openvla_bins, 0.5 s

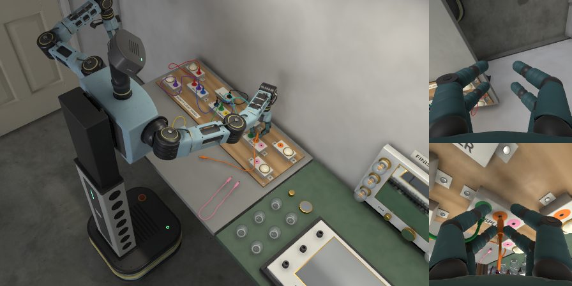R 203 -48 1872, -13 80 59, 98 21 -7, 28, tips 19 -22 131, 19 22 131, -19 11 129, -19 -11 129. L -486 -511 1970, 6 57 82, -38 -74 55, 33, tips 19 25 131, 19 -25 131, -19 -25 131, -19 24 131. Base. Camera 1500, 7 -61 -79

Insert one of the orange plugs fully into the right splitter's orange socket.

128 132 133 128 128 128 63 128 128 128 128 128 128 128 128 128 128 128 128 128 128 128 128 128 128 76 128 128 128 128 128 128 128 128 128 128 128 128 128 128 128
